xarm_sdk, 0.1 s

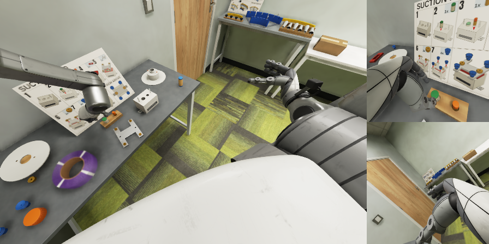R 378 -479 326, 94 30 -17, 31 -95 6, 104, tips 9 -10 133, 25 112 135, 7 113 135, -11 113 131. L 650 211 91, 34 -8 -94, -23 -97 0, 25, tips 14 -22 134, 16 -80 135, 7 -47 80, -11 -44 72. Base. Head -25 57. Camera 118 -32 612, 50 -23 -84, -42 -91 0
right.set_servo_cartesian([377.6, -478.9, 325.8, 159.6, -79.4, 38.4])
right.set_gripper_position(850)
right.move_thumb(8.8, -10.0, 133.1)
right.move_index(24.9, 112.2, 134.9)
right.move_middle(6.5, 112.7, 135.3)
right.move_ring(-11.4, 113.1, 131.3)
left.set_servo_cartesian([650.1, 211.0, 90.5, 179.8, -20.3, -13.5])
left.set_gripper_position(207)
left.move_thumb(13.9, -22.0, 133.7)
left.move_index(16.3, -79.8, 135.3)
left.move_middle(6.7, -47.0, 80.4)
left.move_ring(-10.9, -43.7, 71.7)
base.move(0.0, 0.0, 0.0)
head.move(-24.6, 56.6)

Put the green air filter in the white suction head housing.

right.set_servo_cartesian([378.0, -478.7, 325.9, 159.1, -79.4, 38.8])
left.set_servo_cartesian([654.7, 212.8, 63.7, 179.8, -20.4, -13.4])
left.set_gripper_position(205)
left.move_thumb(13.8, -22.1, 133.7)
left.move_index(15.9, -79.4, 135.4)
left.move_middle(6.6, -46.3, 80.0)
left.move_ring(-10.2, -43.8, 71.8)
